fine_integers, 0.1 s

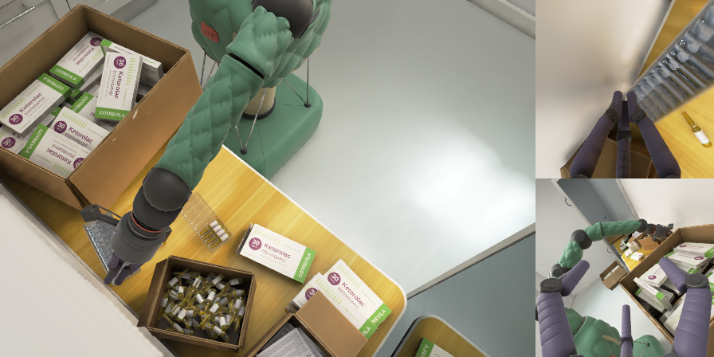R 466 -99 317, 24 97 -7, 97 -24 -3, 102. L 826 330 55, 62 -9 -78, -54 -76 -35, 10. Camera 830 632 884, -39 -24 -89, -64 76 8
46638,-9923,31719,-14550,-11033,-13189,10193,82552,32968,5486,-26448,10089,-9730,975

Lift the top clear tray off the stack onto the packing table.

46610,-9940,31734,-14546,-11040,-13205,10200,83045,32830,5913,-26288,10918,-9842,1000
